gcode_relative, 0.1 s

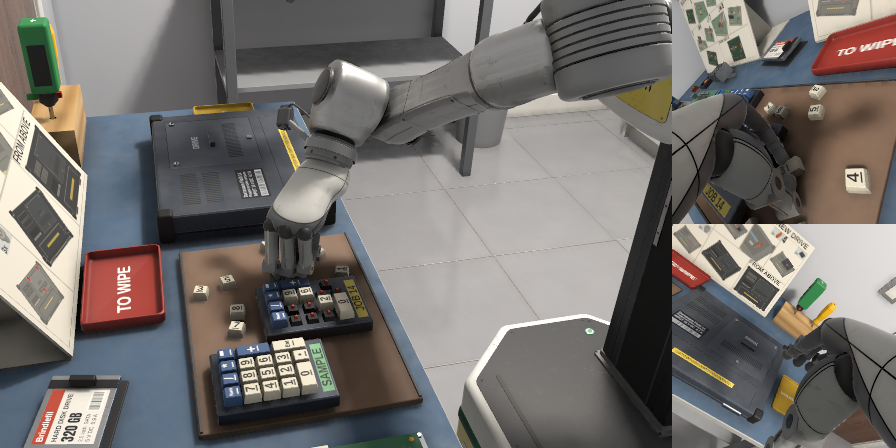R 562 -179 257, 0 0 -100, 100 0 0, 104, tips 9 -10 133, 25 112 135, 7 113 135, -11 113 131. L 697 214 14, 4 5 -100, -63 -77 -7, 3, tips 17 -35 122, 19 -63 123, 7 -47 76, -11 -44 68. Camera 827 956 569, -21 -82 -54, -97 23 2

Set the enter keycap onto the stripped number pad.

T2 G91 G1 X0.0 Y0.0 Z0.0 A0.0 B0.0 C0.0 S0.3
T2 M100 (middle) 0.0 0.0 -1.8
